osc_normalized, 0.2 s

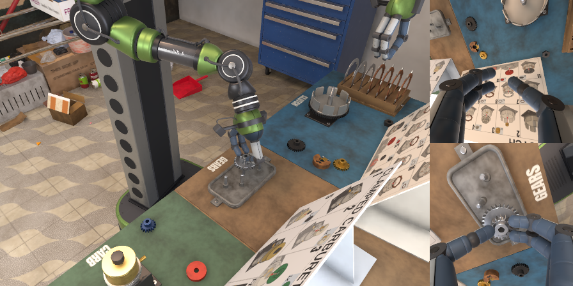R 424 -193 66, 0 0 -100, -84 54 0, 18, tips 0 -17 129, 12 18 131, -12 18 131. L 635 156 264, 1 -29 -96, 45 86 -26, 18, tips 0 18 145, 12 -17 146, -12 -17 146. Base. Camera 686 -754 656, -40 64 -66, 85 53 -1

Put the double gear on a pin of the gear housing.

[-0.002, -0.003, -0.029, 0.000, 0.000, 0.000, 0.95, 0.000, 0.000, 0.000, 0.000, 0.000, 0.000, 0.000, 0.000, 0.000, 0.000, 0.000, 0.000, 0.000, 0.000, 0.000, 0.71, 0.000, 0.000, 0.000, 0.000, 0.000, 0.000, 0.000, 0.000, 0.000, 0.000, 0.000, 0.000]
